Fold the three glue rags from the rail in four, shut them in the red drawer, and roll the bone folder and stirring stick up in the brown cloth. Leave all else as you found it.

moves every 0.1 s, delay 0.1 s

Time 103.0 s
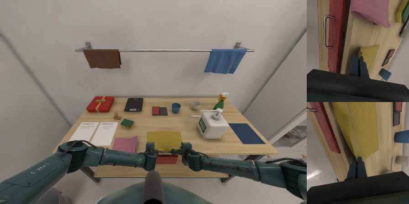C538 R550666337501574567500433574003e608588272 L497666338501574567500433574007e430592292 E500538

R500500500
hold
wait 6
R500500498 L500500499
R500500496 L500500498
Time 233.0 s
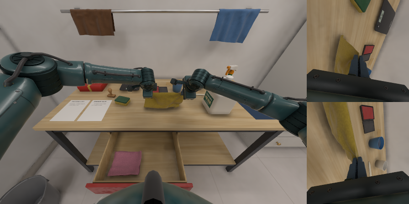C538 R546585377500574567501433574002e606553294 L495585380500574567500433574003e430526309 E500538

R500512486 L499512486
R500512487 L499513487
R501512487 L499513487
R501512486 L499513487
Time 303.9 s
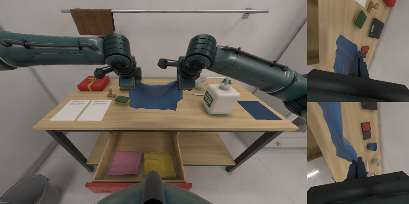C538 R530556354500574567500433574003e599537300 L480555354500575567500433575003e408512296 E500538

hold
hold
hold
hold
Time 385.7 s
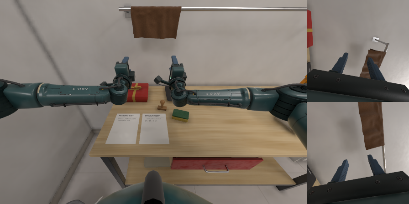C538 R527538386499466594501406466055e593542303 L472538384499477597500403477055e406537302 E500538

R501478524510500500500e487494506 L516476529515500500500
R501478525510500500500 L515476529515501500500
R502480524509500500500 L514478528515501501500
R502482519507500500500 L511481523512500501500e526500509
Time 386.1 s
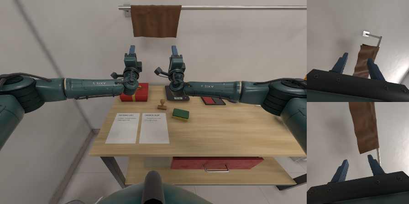C538 R528528396499453588500412453055e587540306 L478527396499456590500410456055e418538307 E500538

R502487514505500500500 L508487517508500500500
R501493508503500500500 L504493509504500500500
L501499503502500500500
hold
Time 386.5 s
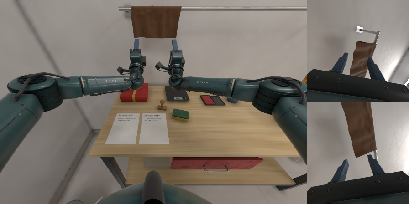C538 R529524401499447585500415447055e585540307 L481524402499447585501415447055e424539309 E500538

hold
hold
R501498504 L499497504
R501495509 L498494507
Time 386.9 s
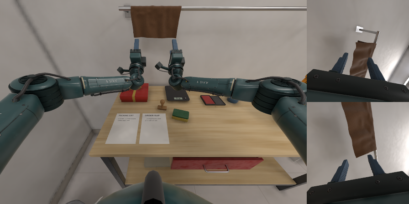C538 R529524402499447585500415447055e584540307 L481523403499447585501415447055e425539309 E500538

R502492515 L497491511
R503490518 L497489514
R503489519 L497488515
R502490517 L497489513
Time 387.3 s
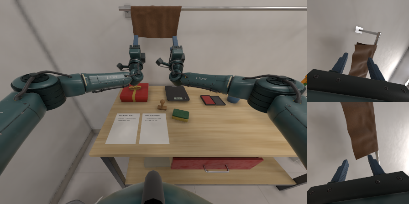C538 R530520409499447585500415447055e581539308 L480519408499447585501415447055e427538310 E500538

R501491515 L498491512
R500491513 L499491511
R500492512 L499492511
R500492510 L500492510
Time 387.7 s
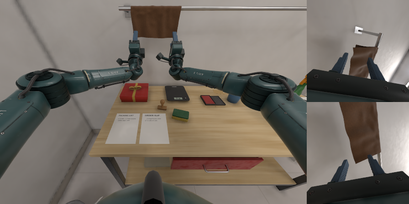C538 R530516415499447585501415447055e576538309 L479515413499447585501415447055e430537310 E500538

R501493509 L500492509
R500493508 L500492508
R500495506 L499494506
R500497504 L500497504
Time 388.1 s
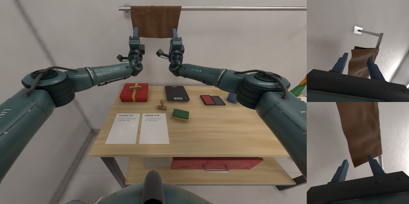C538 R530513418499447585500415447055e573537310 L479512416499447585501415447055e433536311 E500538

R500498502 L500498502
hold
R500500500 L500500500
hold
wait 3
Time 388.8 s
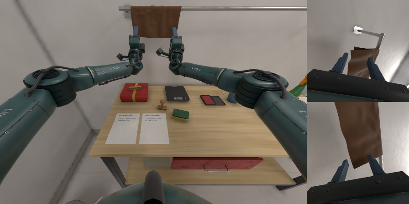C538 R530513418499447585501415447055e572537310 L479512417499447585501415447055e434536311 E500538

L500501499
hold
L500500500
hold
hold
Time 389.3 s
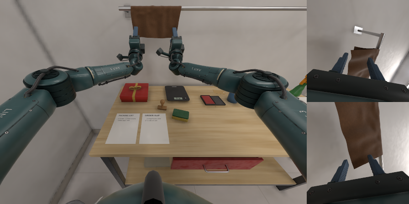C538 R530513418499447585500415447055e572537310 L480512416499447585501415447055e434536311 E500538

R500500500500500500495 L500500500500500500495
hold
R500500500500500500495 L500500500500500500495
hold
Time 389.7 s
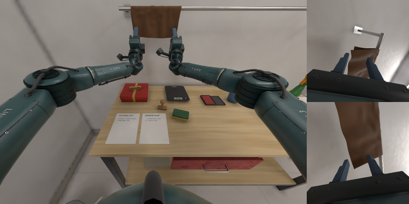C538 R530513418499447585500415447046e572537310 L480512417499447585501415447045e434536311 E500538

R500500500500500500495 L500500500500500500495
hold
R500500500500500500495 L500500500500500500495
hold
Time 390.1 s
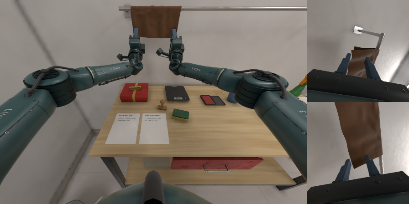C538 R530513418499447585500415447036e572537310 L480512417499447585501415447035e434536311 E500538

R500500500500500500495 L500500500500500500495
hold
R500500500500500500495 L500500500500500500495
hold
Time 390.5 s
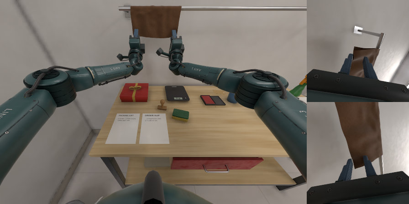C538 R530513418499447585500415447026e572537310 L480512417499447585501415447025e434536311 E500538

R500500500500500500495 L500500500500500500495
hold
R500500500500500500495 L500500500500500500495
hold
